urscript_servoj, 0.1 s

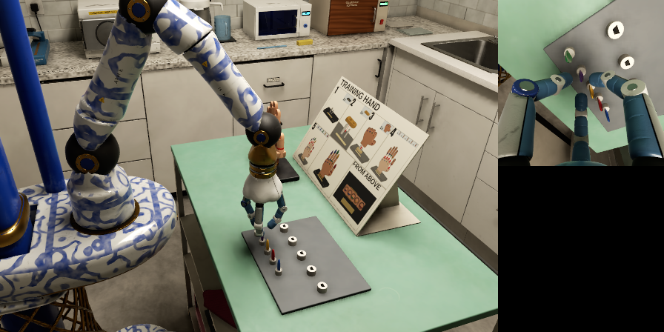R joints 13 20 -10 123 6 36 32, 410 -133 66, 1 0 -100, 51 -86 1, 26, tips 0 -21 146, 18 10 146, -18 11 147. Torso joints 541. Base. Camera 133 -892 715, 26 82 -52, 95 -30 1
servoj([0.2223, 0.3531, -0.1670, 2.1527, 0.1095, 0.6313, 0.5659])
rq_move(209)
set_thumb([0.000, -0.021, 0.146])
set_index([0.018, 0.010, 0.146])
set_middle([-0.018, 0.011, 0.147])
set_torso([0.541])
set_base([0.000, 0.000, 0.0000])

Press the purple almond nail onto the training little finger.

servoj([0.2415, 0.3660, -0.1524, 2.1725, 0.1305, 0.5824, 0.5328])
rq_move(226)
set_thumb([0.000, -0.016, 0.146])
set_index([0.014, 0.008, 0.146])
set_middle([-0.014, 0.008, 0.147])
set_base([0.000, 0.000, -0.0001])
